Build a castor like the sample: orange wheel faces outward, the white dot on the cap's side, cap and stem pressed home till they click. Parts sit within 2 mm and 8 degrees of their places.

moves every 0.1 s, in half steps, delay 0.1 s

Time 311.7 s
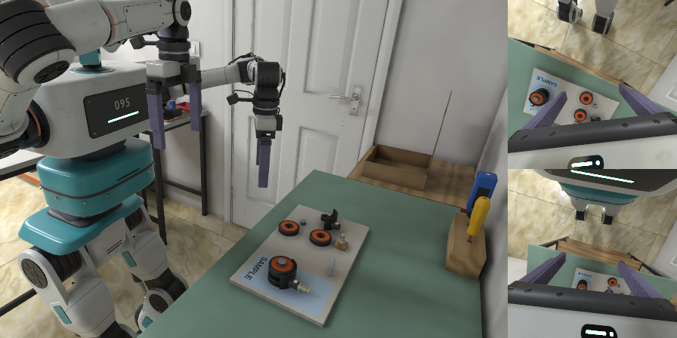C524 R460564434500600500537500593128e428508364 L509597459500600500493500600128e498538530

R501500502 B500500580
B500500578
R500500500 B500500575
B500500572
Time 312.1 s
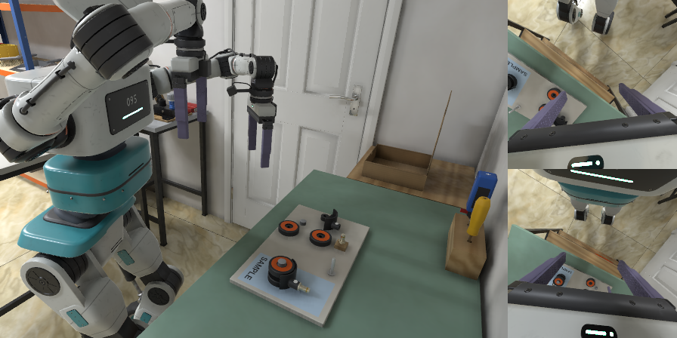C524 R464564452500600500513500599128e451508377 L506597488500600499469500595128e478538554

B500500568
B500500562
L499500498 B500500555
B500500548
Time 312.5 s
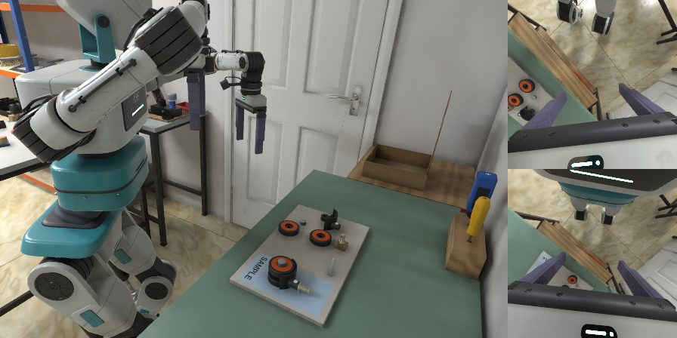C524 R464564468500600500493500600128e467508392 L498597511500600499451501587128e456538571

B500500540
B500500532
R501500498 B500500524
B500500515
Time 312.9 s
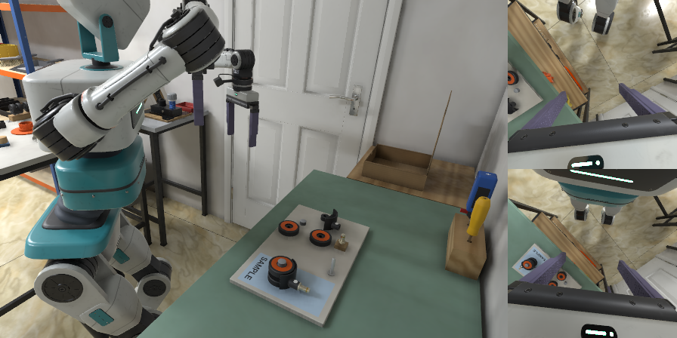C524 R463564476500600500482500598128e475508402 L491597523500600499441500581128e442538579

L501500498
B504500493
B512500478
B521499464
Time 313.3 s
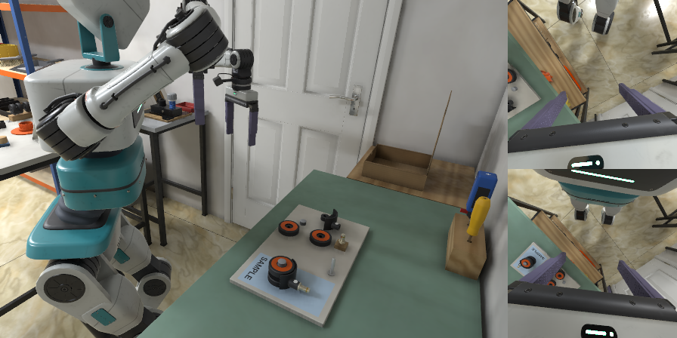C524 R464564476500600500482500598128e477508404 L492597523500600500441501581128e440538579

R504502499 L506502498 B529499452
B534498441
R501500498 B538498434
L499500498 B540497430
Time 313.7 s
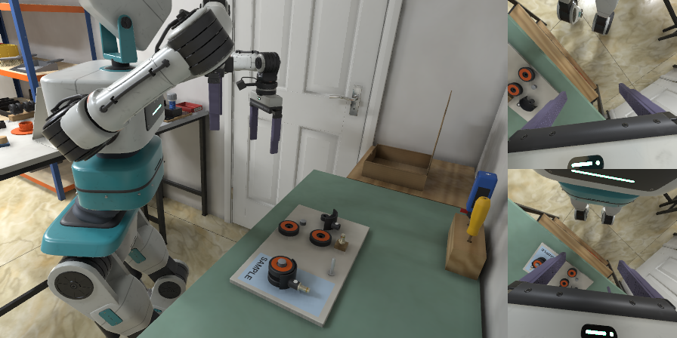C524 R479564466500600500497500600128e479508393 L514597508500600500454500589128e468538572

B540497429
B539498432
B535498438
B530498448
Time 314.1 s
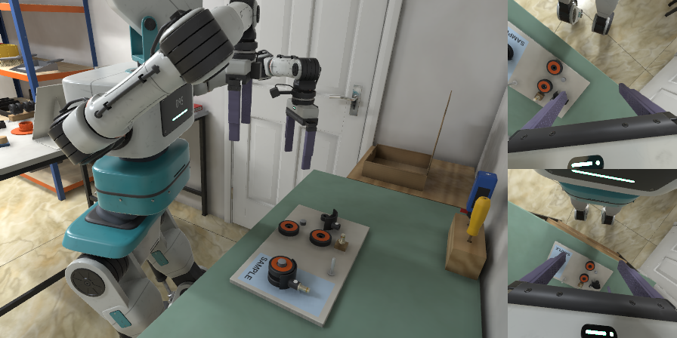C524 R495564448500600500518500598128e481508377 L539597482500600500474500597128e508538554

B523499459
B515500473
B507500487
L497498505
